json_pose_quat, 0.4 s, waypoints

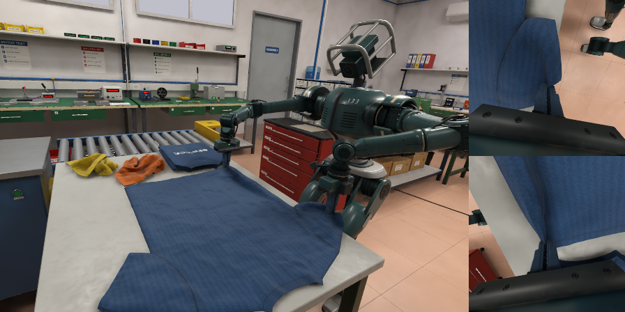R 564 -216 842, -1 -1 -100, 100 1 -1, 3. L 442 285 847, 0 0 -100, -100 1 0, 3. Base. Camera 1115 756 1274, -49 -81 -33, -86 50 6
{"right": {"position": [0.564, -0.216, 0.842], "rotation": [0.001, 0.703, 0.711, -0.006], "gripper": 0.003}, "left": {"position": [0.442, 0.285, 0.847], "rotation": [0.000, -0.705, 0.710, 0.000], "gripper": 0.003}, "base": [0.000, 0.000, 0.000]}

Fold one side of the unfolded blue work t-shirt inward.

{"right": {"position": [0.518, -0.215, 0.846], "rotation": [-0.001, 0.703, 0.711, -0.008], "gripper": 0.000}, "left": {"position": [0.396, 0.285, 0.852], "rotation": [-0.001, -0.704, 0.710, 0.001], "gripper": 0.000}}
